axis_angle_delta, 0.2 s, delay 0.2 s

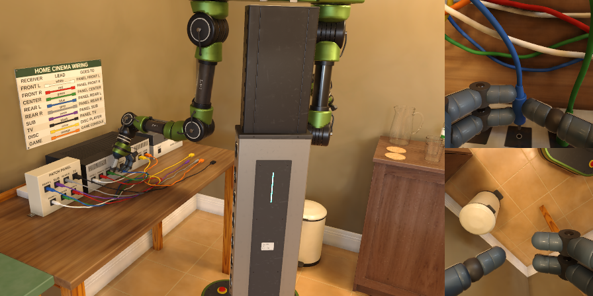R 384 -331 241, 12 9 -99, -46 89 2, 23, tips 0 -20 129, 12 20 131, -12 19 130. L 249 596 46, 13 4 -99, -82 56 -9, 4, tips 0 11 128, 12 -11 130, -12 -10 130. Base. Camera -1344 263 726, 94 -7 -33, -6 -100 3

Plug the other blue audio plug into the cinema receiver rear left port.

right position: 0.0 0.0 0.0; gripper: 2.2; thumb: 0.0 0.0 0.0; index: 0.0 0.0 0.0; middle: 0.0 0.0 0.0
left position: 0.4 0.7 0.0; rotation: -0.05 0.12 -0.99 0.5; gripper: 0.0; thumb: 0.0 -1.0 -0.5; index: 0.0 1.2 -0.8; middle: 0.0 1.0 -0.7
base: 0.0 0.0 0.0
